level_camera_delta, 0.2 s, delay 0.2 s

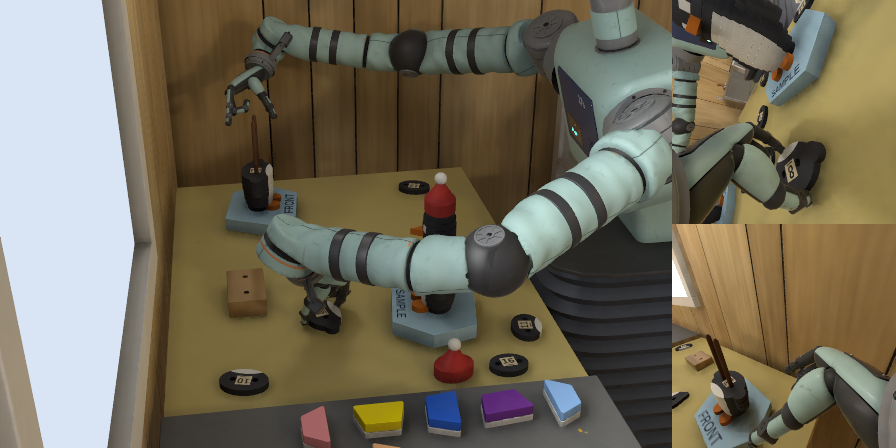R -182 654 1760, 26 67 -70, -94 0 -35, 54, tips 13 -6 104, 13 85 105, 5 36 62. L -41 793 1270, -23 94 25, -74 0 -67, 36, tips 13 -6 104, 13 -71 105, 5 -38 52. Base. Camera 805, -1 45 89, 100 2 0

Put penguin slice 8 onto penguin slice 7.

R517466440t500500500i500499500m500500500 L500500499500500500502t500501500i500499500m500500500 B500500500
